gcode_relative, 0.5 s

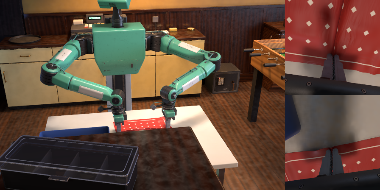R 560 -58 14, -1 0 -100, -100 -2 1, 3. L 557 215 14, 0 0 -100, -100 -2 0, 2. Base. Camera 2127 -165 954, -90 14 -42, 16 99 -1

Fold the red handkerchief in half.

T1 G91 G1 X1.3 Y0.1 Z27.8 A-0.1 B-0.1 C0.0 S0.0
T2 G91 G1 X1.3 Y-0.3 Z27.1 A0.0 B0.0 C0.0 S4.6
